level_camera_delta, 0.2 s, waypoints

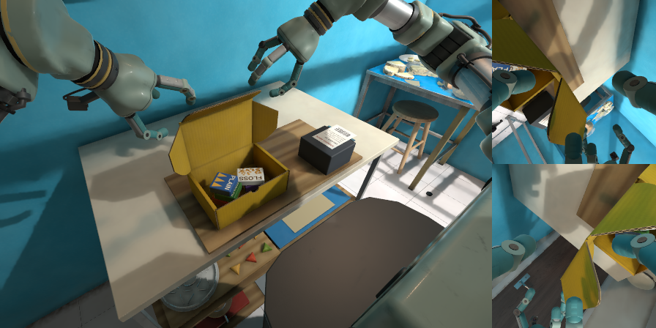R 29 221 540, -69 72 -1, 37 34 -87, 76, tips 0 -46 146, 40 23 147, -40 23 147. L -159 221 410, 25 72 64, -68 -34 65, 77, tips 0 46 146, 40 -23 147, -40 -24 147. Base. Camera 503, -2 67 74, 100 3 0

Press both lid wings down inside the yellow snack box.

R499501501496497500506t500496500i503502500m496502500 L499501500499502496506t500505500i503498500m496498500 B500500500
